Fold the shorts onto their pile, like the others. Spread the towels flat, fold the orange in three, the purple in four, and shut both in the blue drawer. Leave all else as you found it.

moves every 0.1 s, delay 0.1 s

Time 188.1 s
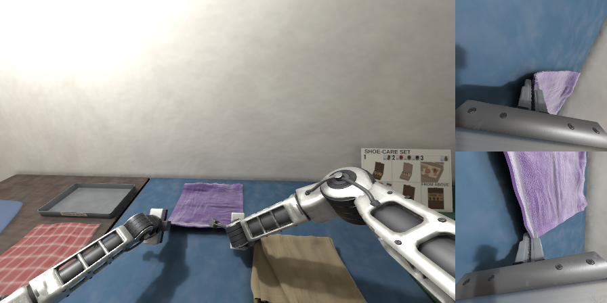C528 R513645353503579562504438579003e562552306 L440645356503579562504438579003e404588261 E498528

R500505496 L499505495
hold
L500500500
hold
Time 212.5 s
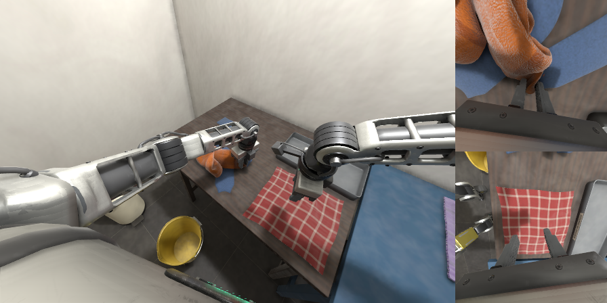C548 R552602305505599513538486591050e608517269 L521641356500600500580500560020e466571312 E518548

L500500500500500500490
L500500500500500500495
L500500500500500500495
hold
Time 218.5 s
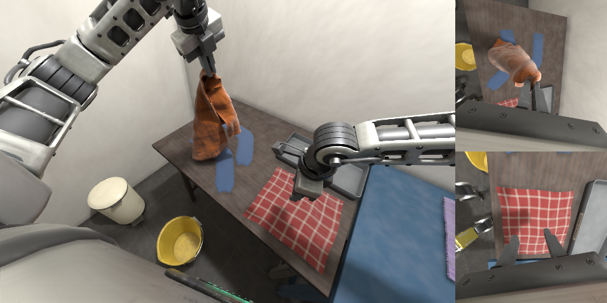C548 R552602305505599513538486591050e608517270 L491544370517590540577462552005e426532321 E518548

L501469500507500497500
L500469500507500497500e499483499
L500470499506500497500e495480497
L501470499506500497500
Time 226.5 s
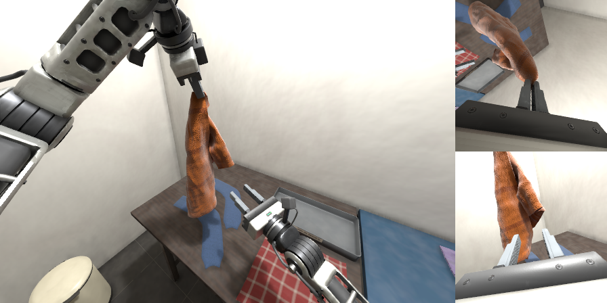C528 R510581341441487580580500560044e584604240 L484515361515578561477443579005e424518310 E512528

hold
hold
hold
hold
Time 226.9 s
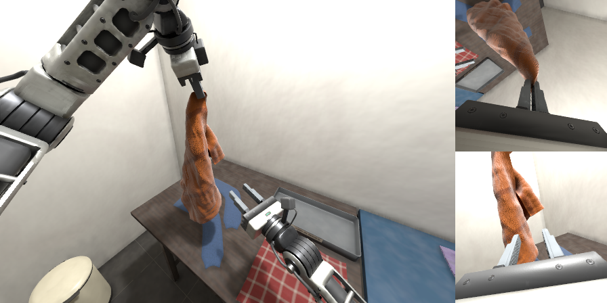C528 R510581341441486580580500560044e583604240 L484515361515578561476443579005e424518310 E512528

hold
hold
hold
hold
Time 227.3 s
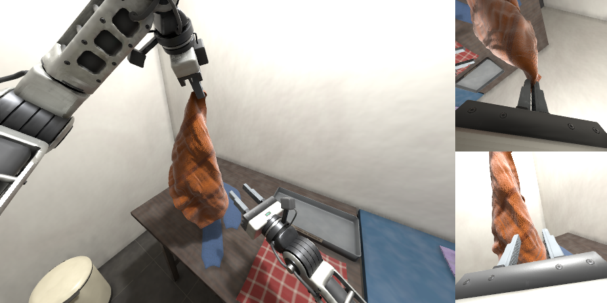C528 R510581341441486580580500560044e583604240 L484515361515578561476443579005e424518310 E512528

hold
hold
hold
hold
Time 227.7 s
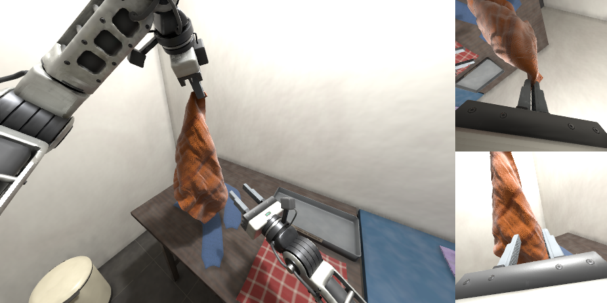C528 R510581341441486580580500560044e583604240 L484515361515578561476443579005e424518310 E512528

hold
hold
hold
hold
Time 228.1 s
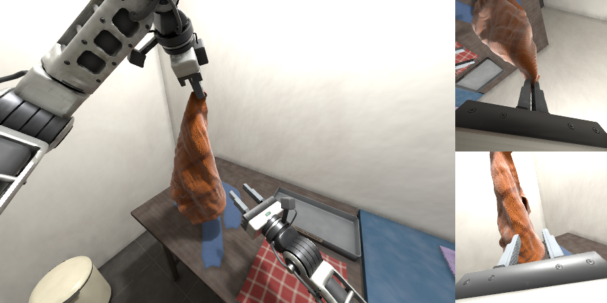C528 R510581341441486580580500560044e583604240 L484515361515578561476443579005e424518310 E512528

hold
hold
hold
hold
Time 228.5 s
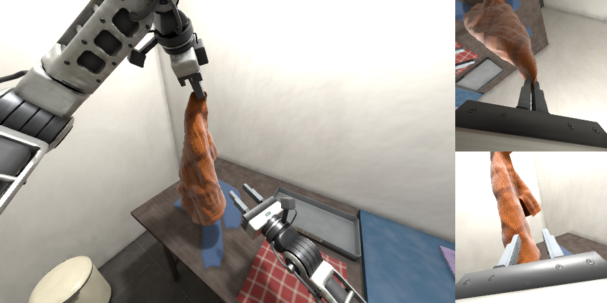C528 R510581341441486580580500560044e583604240 L484515361515578561476443579005e424518310 E512528

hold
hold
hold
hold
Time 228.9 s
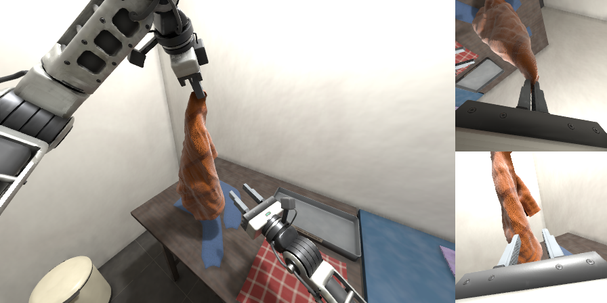C528 R510581341441486580580500560044e583604240 L484515361515578561476443579005e424518310 E512528

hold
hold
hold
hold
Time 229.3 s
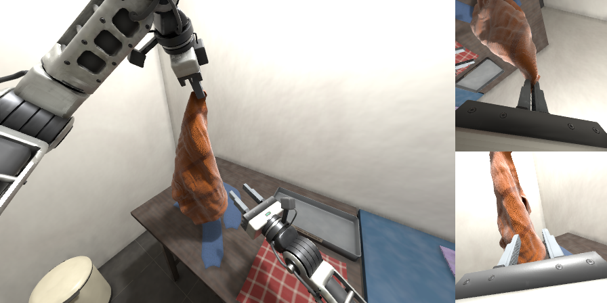C528 R510581341441486580580500560044e583604240 L484515361515578561476443579005e424518310 E512528

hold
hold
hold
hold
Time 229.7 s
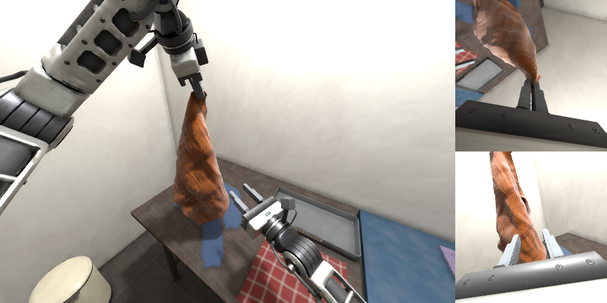C528 R510581341441486580580500560044e583604240 L484515361515578561476443579005e424518310 E512528

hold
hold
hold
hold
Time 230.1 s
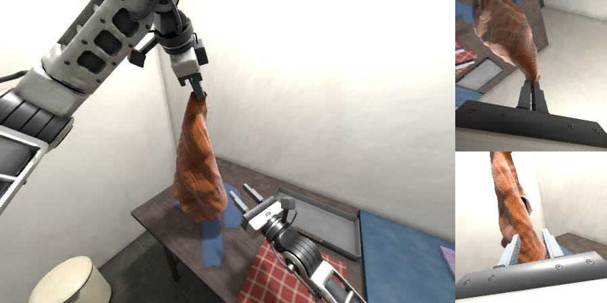C528 R510581341441486580580500560044e583604240 L484515361515578561476443579005e424518310 E512528

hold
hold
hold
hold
